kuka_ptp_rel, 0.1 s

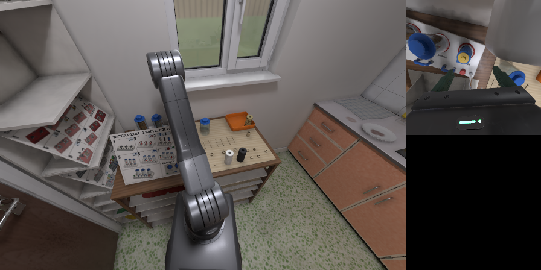R joints -23 54 54 0 71 -7, 680 196 218, 0 0 -100, 49 -87 0, 94. Torso joints 535. Base. Camera -87 4 777, 69 2 -72, 2 -100 0

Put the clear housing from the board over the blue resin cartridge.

PTP_REL {A1 1.93, A2 -0.41, A3 1.42, A4 -0.01, A5 -1.01, A6 -1.92}
